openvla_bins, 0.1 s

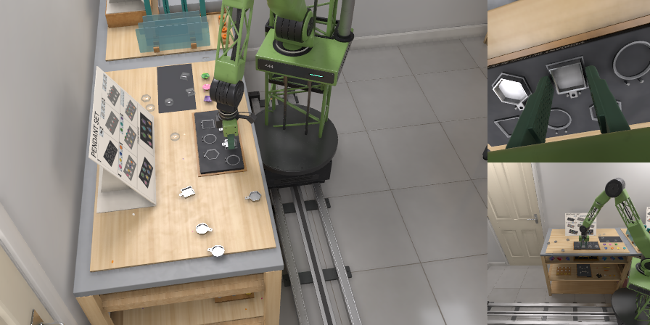R -46 -70 1830, 3 66 75, 13 74 -65, 41. Base. Camera 1359, -3 -66 -75

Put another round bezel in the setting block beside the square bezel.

126 127 117 128 121 120 135 128 128 128
